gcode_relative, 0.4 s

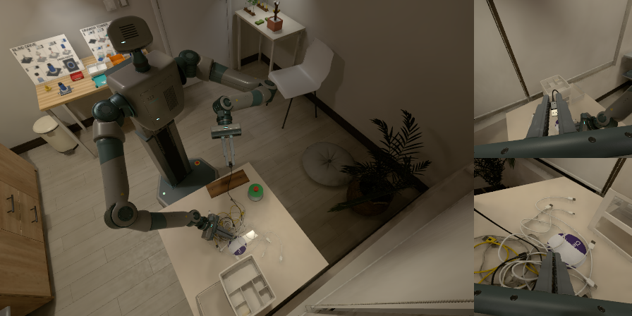R 701 -194 24, 67 33 -67, 44 -90 0, 4. L 598 -45 492, 67 -61 -42, -67 -74 0, 14. Base. Camera 956 -408 1290, -37 42 -83, 77 64 -2

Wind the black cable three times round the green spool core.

T1 G91 G1 X0.0 Y0.0 Z0.0 A0.0 B0.0 C0.0 S7.2
T2 G91 G1 X-7.7 Y-2.7 Z87.2 A-0.3 B-0.7 C-0.9 S0.2
